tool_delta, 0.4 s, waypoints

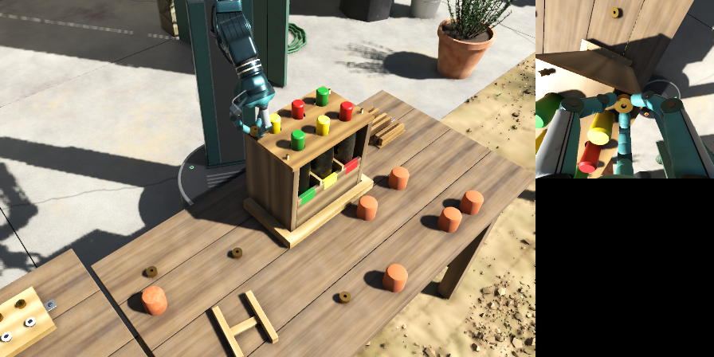R -34 745 899, 0 100 0, -56 0 83, 24, tips 0 -22 151, 17 10 151, -16 9 151. Base. Camera 1037, 0 72 70, 100 0 0

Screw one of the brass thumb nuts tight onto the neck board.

R501498500500500424484t500510496i487492493m514492493 B500500500
